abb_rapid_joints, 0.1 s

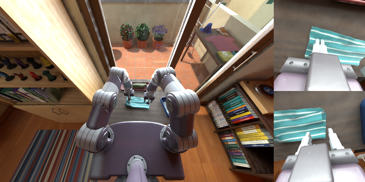R joints -12 39 50 76 5 15 11, 418 -110 74, -1 2 -100, -7 -100 -2, 54. L joints -15 72 5 84 0 18 10, 479 77 34, 0 0 -100, -8 -100 0, 3. Torso joints 833. Base. Head 0 57. Camera 13 0 895, 54 0 -84, 0 -100 0
T_ROB_R: MoveAbsJ [-11.7,38.6,49.6,76.3,4.9,15.5,10.8], vmax, fine, tool0;
T_ROB_R: g_MoveTo 54.5;
T_ROB_L: MoveAbsJ [-15.0,72.0,5.5,84.5,0.1,17.8,10.0], vmax, fine, tool0;
T_ROB_L: g_MoveTo 3.2;
Set_torso [832.6];
Set_base [0.0,0.0,0.0];
Set_head [0.0,57.4];

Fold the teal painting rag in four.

T_ROB_L: MoveAbsJ [-14.8,73.4,4.8,82.4,0.1,19.0,9.8], vmax, fine, tool0;
T_ROB_L: g_MoveTo 3.5;
Set_base [0.0,-0.1,0.0];
Set_head [-0.1,57.4];
